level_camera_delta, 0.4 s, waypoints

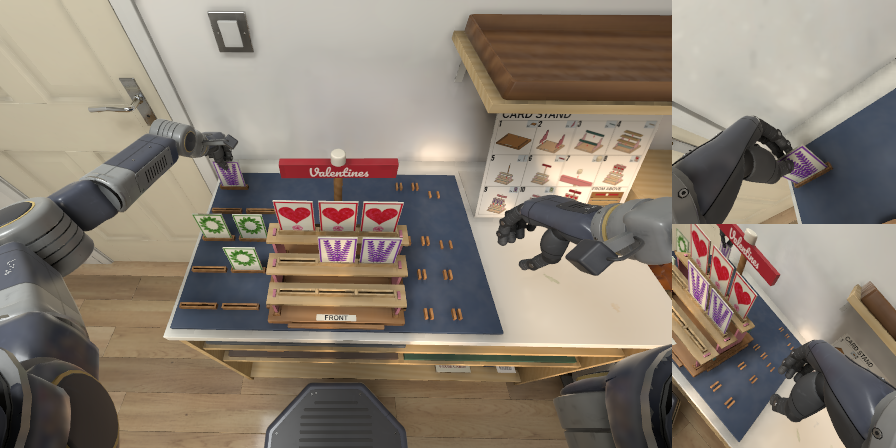R 291 402 234, 0 100 -1, -29 1 96, 32, tips 15 23 124, 21 70 126, 4 70 125, -12 71 122, -27 73 109. L -318 573 621, 0 99 10, 0 10 -99, 1, tips 15 -39 125, 24 -55 125, 6 -54 126, -10 -41 66, -21 -39 60. Base. Head 0 54. Camera 682, 0 82 58, 100 0 0

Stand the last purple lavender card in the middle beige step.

R500500500500500500501t500501500m500500500l500500500 L500497500500500500499t501486495i499504498m500507497r500500498l500500498 B500500500
